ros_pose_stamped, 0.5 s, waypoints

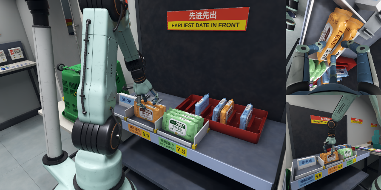R 361 144 99, 28 0 -96, 96 3 28, 46, tips 0 -31 147, 27 16 147, -27 16 147. Base. Camera -287 -429 556, 66 62 -43, 65 -75 -8
pose: {position: {x: 0.3612, y: 0.1436, z: 0.0985}, orientation: {x: 0.691, y: 0.709, z: 0.099, w: 0.102}}
gripper: {position: 0.0463}
thumb: {thumb_x: 0.0000, thumb_y: -0.0307, thumb_z: 0.1469}
index: {index_x: 0.0269, index_y: 0.0158, index_z: 0.1468}
middle: {middle_x: -0.0274, middle_y: 0.0156, middle_z: 0.1466}
base: {forward: 0.0000, left: 0.0000, turn_left: 0.000}

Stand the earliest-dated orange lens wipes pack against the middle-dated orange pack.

pose: {position: {x: 0.3755, y: 0.1448, z: 0.1029}, orientation: {x: 0.687, y: 0.705, z: 0.125, w: 0.125}}
gripper: {position: 0.0462}
thumb: {thumb_x: 0.0000, thumb_y: -0.0309, thumb_z: 0.1469}
index: {index_x: 0.0267, index_y: 0.0157, index_z: 0.1468}
middle: {middle_x: -0.0272, middle_y: 0.0153, middle_z: 0.1467}
base: {forward: -0.0002, left: 0.0001, turn_left: 0.000}
